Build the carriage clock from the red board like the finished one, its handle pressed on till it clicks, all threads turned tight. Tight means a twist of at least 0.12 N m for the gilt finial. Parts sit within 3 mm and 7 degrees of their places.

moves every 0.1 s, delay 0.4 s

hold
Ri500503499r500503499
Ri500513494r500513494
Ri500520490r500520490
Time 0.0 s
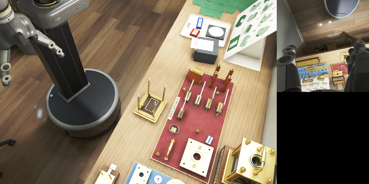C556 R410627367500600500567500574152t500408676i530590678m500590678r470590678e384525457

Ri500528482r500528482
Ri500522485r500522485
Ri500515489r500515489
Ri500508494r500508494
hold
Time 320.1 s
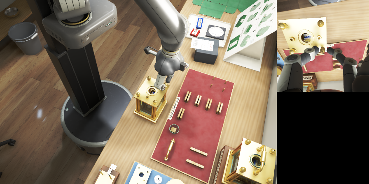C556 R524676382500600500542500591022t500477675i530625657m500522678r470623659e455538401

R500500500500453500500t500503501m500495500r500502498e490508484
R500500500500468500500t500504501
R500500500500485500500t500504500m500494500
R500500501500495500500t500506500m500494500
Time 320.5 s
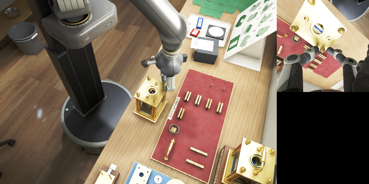C556 R524676382500600500467500594022t500477675i530624657m500522678r470622659e452541396

Rt500501500m500494500
R500500500t500502499m500498499
R500500500500500500500t500508496i500497503m500488494r500501499
Rt500516493i500494505m500478489r500498502
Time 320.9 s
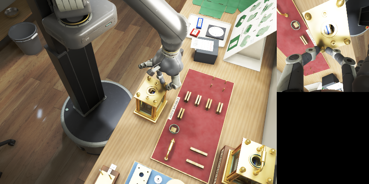C556 R524676382500600500439500579014t500480676i530624657m500517678r470622660e449543393

R500500500500504500500t500520491i500493506m500472485r500494505
R500500500500522500500i500492506r500492506
R500499500500541500500i500492506m500473486r500491507
R500499500500549500500i500492506m500473487r500493505
R500499500500551500500i500492505r500493504
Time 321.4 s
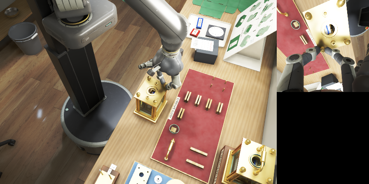C556 R524676382500600500439500579010t500481676i530621660m500514678r470620661e450543393

R500499500500551500500i500492505r500496502
R500499500500551500500i500492505r500495503
R500499500500551500500i500492505r500493504
R500499500500550500500i500492504r500493504
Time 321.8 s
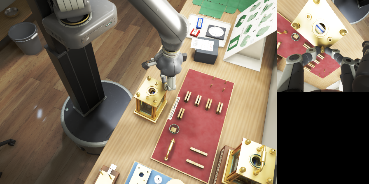C556 R524676382500600500496500600009t500482675i530612667m500514677r470611668e453540398

R499499500500550500500i500493503
R499499500500551500500i500495502r500496502
R499499501500551500500i500496502m500472486
R499499500500551500500
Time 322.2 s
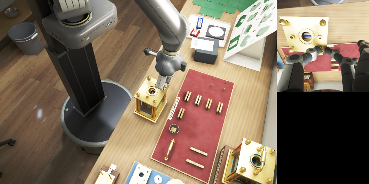C556 R524676382500600500561500579009t500482675i530603672m500514678r470605672e456538403

R499499500500550500500r500498501
R499499501500550500500
R499499501500550500500
R499499501500551500500
